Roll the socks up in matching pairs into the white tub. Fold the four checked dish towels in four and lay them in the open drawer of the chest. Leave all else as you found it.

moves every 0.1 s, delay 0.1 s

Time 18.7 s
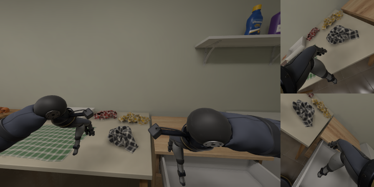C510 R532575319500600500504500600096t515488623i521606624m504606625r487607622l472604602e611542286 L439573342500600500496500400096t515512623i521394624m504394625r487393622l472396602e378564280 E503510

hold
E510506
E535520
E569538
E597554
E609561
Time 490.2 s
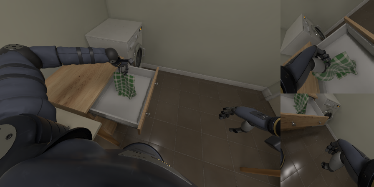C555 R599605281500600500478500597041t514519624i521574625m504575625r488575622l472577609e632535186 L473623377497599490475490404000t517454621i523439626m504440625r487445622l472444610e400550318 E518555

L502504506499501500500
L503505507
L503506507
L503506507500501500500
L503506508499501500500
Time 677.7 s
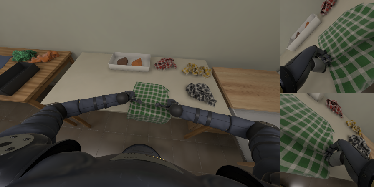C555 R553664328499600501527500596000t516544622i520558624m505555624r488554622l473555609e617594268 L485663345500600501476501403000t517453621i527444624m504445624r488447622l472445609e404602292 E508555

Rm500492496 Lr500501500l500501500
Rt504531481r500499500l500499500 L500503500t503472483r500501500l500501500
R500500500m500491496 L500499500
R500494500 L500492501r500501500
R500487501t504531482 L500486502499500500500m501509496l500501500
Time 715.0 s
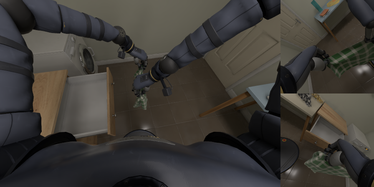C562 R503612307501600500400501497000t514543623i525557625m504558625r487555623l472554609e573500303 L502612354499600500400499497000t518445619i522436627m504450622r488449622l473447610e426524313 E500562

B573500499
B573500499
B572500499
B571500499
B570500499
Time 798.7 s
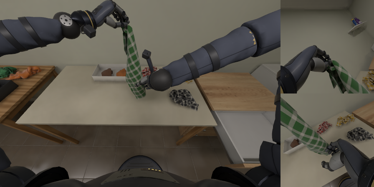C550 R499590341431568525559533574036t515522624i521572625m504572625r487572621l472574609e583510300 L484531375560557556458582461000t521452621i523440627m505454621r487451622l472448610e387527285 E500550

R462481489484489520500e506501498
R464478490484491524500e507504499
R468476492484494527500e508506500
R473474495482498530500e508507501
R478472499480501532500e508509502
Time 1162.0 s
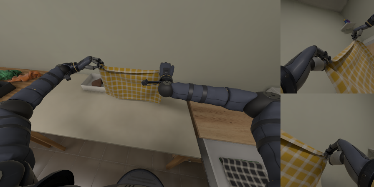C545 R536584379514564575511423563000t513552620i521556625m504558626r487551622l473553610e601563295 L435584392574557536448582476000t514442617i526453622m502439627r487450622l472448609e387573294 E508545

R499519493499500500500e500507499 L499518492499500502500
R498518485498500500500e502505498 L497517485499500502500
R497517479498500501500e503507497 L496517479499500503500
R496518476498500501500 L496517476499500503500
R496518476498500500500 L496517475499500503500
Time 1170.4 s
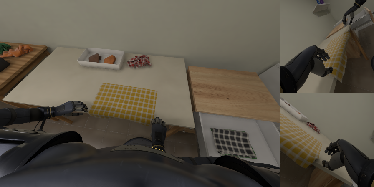C558 R523646283506584555507445583028t515525624i521568625m504568625r487569622l472571610e598622234 L409645303543588520419547465030t515475624i521431625m504431625r487430622l473429610e365545255 E508558

R507491502495486499500r500502500l500502500 L504489517498506505500t500502500i500499500m500499500r500499500
R507492503495486500500t500499500m500501500 L506490521499506505500i500499500m500499500
R507493504495486500500t500499500i500501500m500501500 L507491523499506504500i500499500m500499500r500499500l500499500
R508495505495487500500m500501500r500501500 L507493525498505504500i500499500m500499500
R508496506495488500500t500498500i500502500m500501500r500501500l500501500 L507494527498505504500t500501500i500499500m500499500r500499500l500498500
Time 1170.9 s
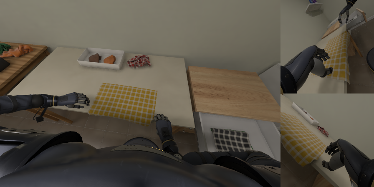C558 R526642285493588546484453587032t515524624i521570625m504570625r487571622l472573610e614610238 L411640313537592512412539474033t515477624i521430625m504429625r487429622l473427610e365544256 E508558

R508496506496490500500m500501500 L508495527499505503500
R507497505496490500500m500501500r500501500l500501500 L508496526499504503500i500499500m500499500r500499500
R507498505496491499500 L507497525499503503500t500501500
R507498506497492499500i500501500m500501500r500501500l500501500 L507497525500503503500i500499500m500499500r500499500
R506499506497492500500 L508498523500503503500
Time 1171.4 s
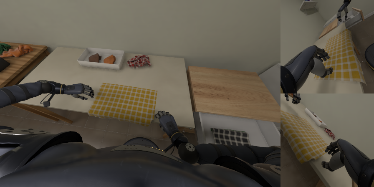C558 R530641287487592537467460586035t515522624i521571625m504571625r487572622l472574610e625597241 L415638327532594507408533480035t515478624i521428625m504428625r487428622l473426610e366555259 E508558

R506499505498493500500 L508499521499503502500
R504499503499496500500e507488504 L505500513
L502500504500500501500
hold
hold
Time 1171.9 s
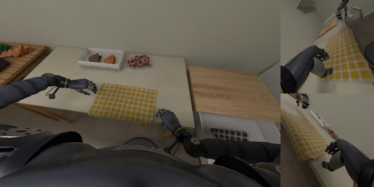C558 R532640289484593534460462584035t515522624i521572625m504572625r487573622l472574610e629590243 L417638334530595505406530483036t515478624i521428625m504428625r487427622l473426610e368563262 E508558

L500500500
hold
hold
hold
R500500500
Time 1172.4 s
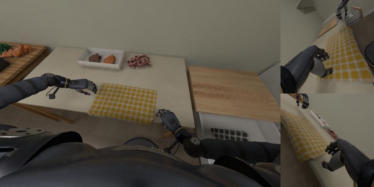C558 R532640289484593534460462584035t515522624i521572625m504572625r487573622l472574610e629590243 L417638334530595505406530482036t515478624i521428625m504428625r487427622l473426610e368563263 E508558

hold
hold
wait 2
R496500501499498500500 L508500504500502501500
R491500502498495499500 L517500508500503502500
R489500503498494498500 L522500510500504502500
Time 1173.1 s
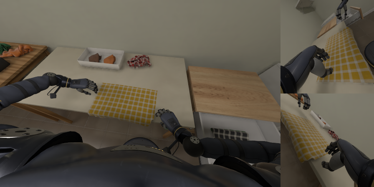C558 R531640290483593533458463583035t515522624i521572625m504572625r487573622l472574610e629590244 L420638336529596505406529484036t515478624i521428625m504428625r487427622l473426610e368564264 E508558

R488500503498493498500 L523501511500504503500
R487500503497493498500 L524501511500504503500
R485499504497492498500 L525502511500504503500e509511517
R483500504497491498500 L526503512500505504500e511512519
R481501505497491498500 L528503514501505504500
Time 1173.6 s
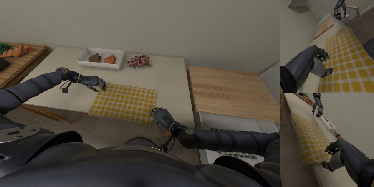C558 R523640291483595526446469578035t515522624i521572625m504572625r487573622l472574610e626591252 L432639342524597503403524491036t515478624i521428625m504428625r487427622l473426610e372572271 E508558

R479501506496491497500 L530504514500505504500
R476500506496490497500 L530505514500506504500
R474500507496489497500e481497535 L530506514500506505500
R473501507496488497500e478494538 L531507515500506505500
R471501508496488497500 L531507515500506505500
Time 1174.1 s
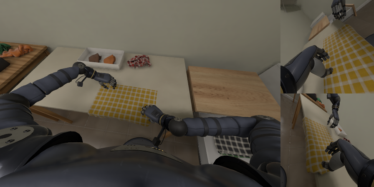C558 R510641294484597516430478568035t515522624i521572625m504572625r487573622l472574610e617592267 L448642349516599500401516502036t515478624i521428625m504428625r487427622l473426610e381580283 E508558

R470502508496488497500i500501500 L530508514500506505500
R468502509497487496500i500500501 L530508515501505504500
R466503509498486496500i500501500 L530509514501504504500i500501500
R465503509498486496500i500499500e464484536 L529509514501503504500
R466504509498486496500 L527511513501503503500
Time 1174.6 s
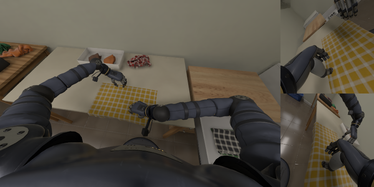C558 R493643298489599507414487550036t515522624i521573625m504572625r487573622l472574610e602588287 L464646357507600499401507512036t515478624i521428625m504428625r487427622l473426610e395585297 E508558

R468505510498487496500 L523512511501503503500
R469505509498488497500r500499500l500499500 L518512509501502503500t500499500m500501500r500501500
R472505507498489497500t501505500i500498500m500499500 L513511506501502503500
R474505506499490497500t501500500i500501500m501500500 L509512503501502502500
R477505506499491498500i500499500m500499500 L505512502501501501500
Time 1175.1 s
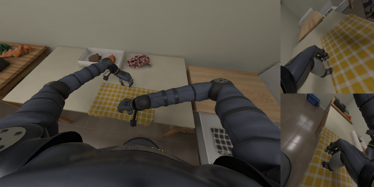C558 R477646302495600501404495529033t515524624i521571625m504572625r487572622l472574610e582579301 L474653362502600500401501516034t515478624i521429625m504428625r487428622l473426610e408588305 E508558

R479505505499493498500t500498500 L501514501500501501500
R481505505500494498500i500499500e474490508 L500515500
R484506504500495498500 L500515499
R490504503 L500510499
hold
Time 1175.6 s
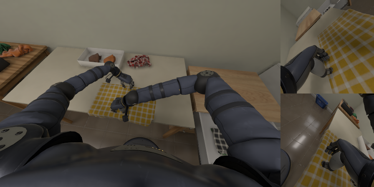C558 R467649305500600500401500517034t515522624i521571625m504571625r487572622l472574610e567574307 L475660362501600500402501518034t515477624i521429625m504429625r487428622l473426610e412591306 E508558

R501500500500500500500
hold
hold
hold
L500501500
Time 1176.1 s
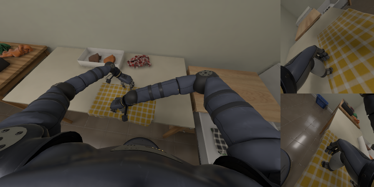C558 R466649305500600500401500517034t515522624i521571625m504571625r487572622l472574610e566574307 L475661362501600500402501518034t515477624i521429625m504429625r487428622l473426610e413592305 E508558

L500501500
L500501500
L500501500
hold
L500501500
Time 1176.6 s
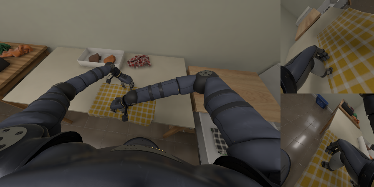C558 R466649305500600500401500517034t515522624i521571625m504571625r487572622l472574610e566574307 L475661363501600500402501518034t515477624i521429625m504429625r487428622l473426610e413592306 E508558

L500501500
L501501500r500502500l500503500
L500501500t500493499i500504500m500502500r500506500l500507500
L500502500t501484496i500509498m500504499
Lt502475493i500513497m500507498r500505500
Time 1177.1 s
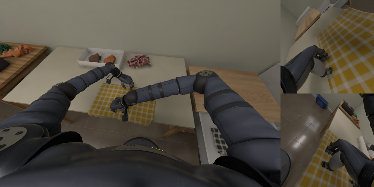C558 R466649305500600500401500517034t515522624i521571625m504571625r487572622l472574610e566574307 L475662363501600500402501518025t515471623i521432625m504430625r487433622l473431610e413592306 E508558

Lt502482494r500503500l500503500
Lt499512503i500494501m500498501r500497500l500496500
L500501500t498516505i500493502m500497502r500499500l500499500
L500502500t498516505m500498502r500498500l500498500
Lt500503501i500500501m500502501r500503500l500503500
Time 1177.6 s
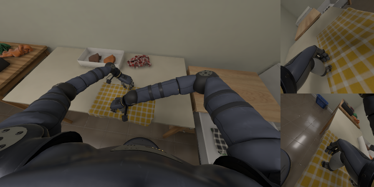C558 R466649305500600500401500517034t515522624i521571625m504571625r487572622l472574610e566574307 L475662363501600500402501518022t515471624i521435625m504434625r487433622l472431610e414592306 E508558

Lt501490498i500503500m500502500r500504500l500505500
Lt503476492i499511497m500505498r500505500
Lt503471489i499513496m500506498
L499503499t503477490i499513496m500507498r500503500l500502499
Lt502482491i500512496l500502499
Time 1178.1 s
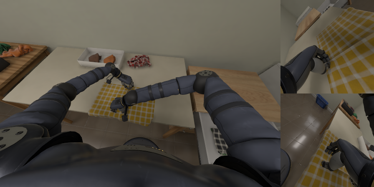C558 R466649305500600500401500517034t515522624i521571625m504571625r487572622l472574610e566574307 L475662363501600500402501518000t516455620i520441623m504439623r487438622l472436610e414592306 E508558

L499503500t503480489i500514495m500506498r500502500l500503500
L499503500t503477488i500516494m500507498r500503500l500503500
Lt503477487
Lt503476486i499518493m501507497r500502500l500502500
Lt503475486i499519493m501508497r500502500l500502500
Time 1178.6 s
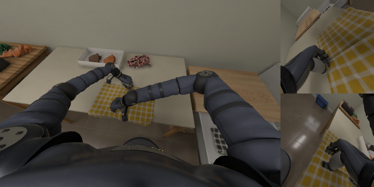C558 R466649305500600500401500517034t515522624i521571625m504571625r487572622l472574610e566574307 L475662363501600500402501518000t517454620i521440624m504442623r487442622l472440609e414592306 E508558

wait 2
Lt503474485i498520492m500508497r500501500l500501500
Lr500501500l500501500
Li499521492
Lr500501500l500501500
Lt504473485
Lm501508496r500501500l500501500
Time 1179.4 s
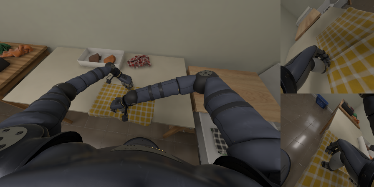C558 R466649305500600500401500517034t515522624i521571625m504571625r487572622l472574610e566574307 L475662363501600500402501517000t517454620i522440625m504443624r487444622l472443609e413592306 E508558

L500500500500500500500i497521491
L500499502i497522491r500501500
L500499504500500501500t503473484m500509496l500501500
L501498507
L502498509m500510496r500501500
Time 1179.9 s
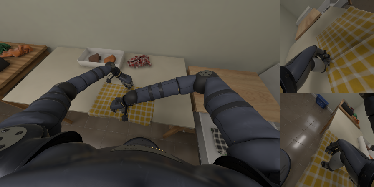C558 R466649305500600500401500517034t515522624i521571625m504571625r487572622l472574610e566574307 L475662364500600500402500517000t517450620i526442625m504443624r487446622l472444609e414592306 E508558

L503499511l500501500
L503500513r500501500
L502500515500499501500
L502500515t504475485r500501500
L502500512
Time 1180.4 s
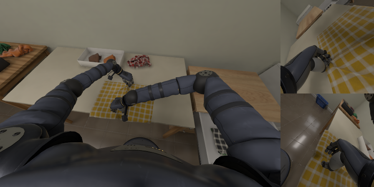C558 R466649305500600500401500517034t515522624i521571625m504571625r487572622l472574610e566574307 L476661371500600500401500517000t516450620i526443625m504443624r487447622l472445609e421591310 E508558

L502500510i493519492
L501500506l501501500
Li495520491
Li501523490m501511496
Lm502511495
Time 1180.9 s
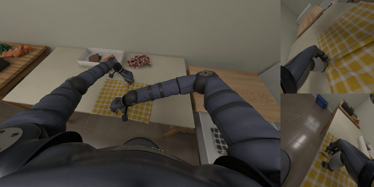C558 R466649305500600500401500517034t515522624i521571625m504571625r487572622l472574610e566574307 L477661374499600500401499517000t511449619i517441625m503443625r487447622l473446609e427589313 E508558

hold
Lt509475485r500501500
hold
R503502500
R507505501
R510508501
R512510502
